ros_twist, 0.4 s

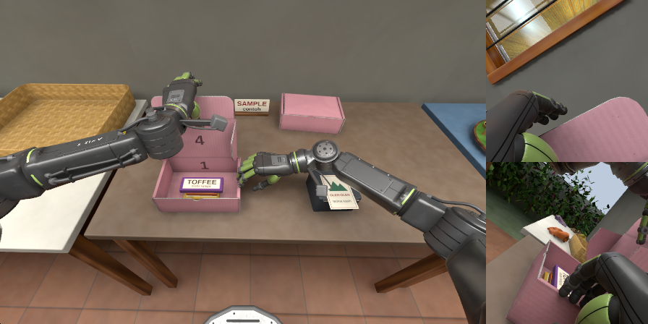R 462 -18 77, -1 54 -84, -1 84 54, 32, tips 15 24 125, 21 70 126, 4 71 126, -12 70 122, -27 72 109. L 594 118 261, 67 -11 -73, -74 -8 -67, 96, tips 15 12 123, 21 -104 125, 4 -107 125, -13 -107 122, -28 -103 103. Base. Head 0 49. Camera 100 0 592, 66 0 -75, 0 -100 0

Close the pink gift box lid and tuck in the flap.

right_twist: {linear: {x: 0.000, y: -0.001, z: -0.002}, angular: {x: 0.00, y: 0.00, z: 0.00}}
right_gripper: {position: 0.028}
right_thumb: {thumb_x: 0.000, thumb_y: 0.000, thumb_z: 0.000}
right_index: {index_x: 0.000, index_y: 0.000, index_z: 0.000}
right_middle: {middle_x: -0.001, middle_y: -0.001, middle_z: -0.002}
right_ring: {ring_x: 0.000, ring_y: 0.000, ring_z: 0.000}
right_little: {little_x: 0.000, little_y: 0.000, little_z: 0.000}
left_twist: {linear: {x: 0.036, y: 0.003, z: -0.030}, angular: {x: 0.00, y: 0.00, z: 0.00}}
left_gripper: {position: 0.096}
left_thumb: {thumb_x: 0.000, thumb_y: 0.000, thumb_z: 0.000}
left_index: {index_x: 0.000, index_y: 0.000, index_z: 0.000}
left_middle: {middle_x: 0.000, middle_y: 0.000, middle_z: 0.000}
left_ring: {ring_x: 0.000, ring_y: 0.000, ring_z: 0.000}
left_little: {little_x: 0.000, little_y: 0.000, little_z: 0.000}
cmd_vel: {linear: {x: 0.000, y: 0.000}, angular: {z: 0.000}}
head: {pan: 0.00, tilt: 0.00}
